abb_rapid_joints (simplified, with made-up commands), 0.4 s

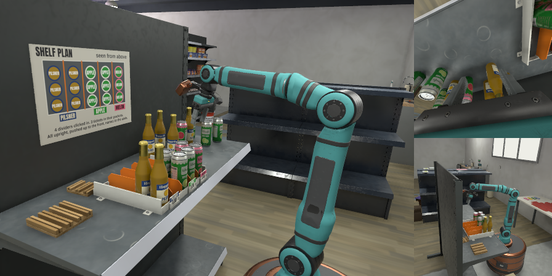R joints 19 -9 96 4 78 -10, 592 -167 195, 27 -3 -96, 16 99 1, 73. Base. Camera 98 1011 460, 34 -90 -26, -93 -36 4
MoveAbsJ [18.9,-9.1,95.8,3.6,77.7,-10.0], v10, fine, tool0;
g_MoveTo 72.5;
Set_base [0.0,0.0,0.0];

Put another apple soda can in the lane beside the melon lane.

MoveAbsJ [29.9,-1.2,87.9,2.2,83.9,-11.9], v300, fine, tool0;
g_MoveTo 75.5;
Set_base [0.0,0.2,0.0];
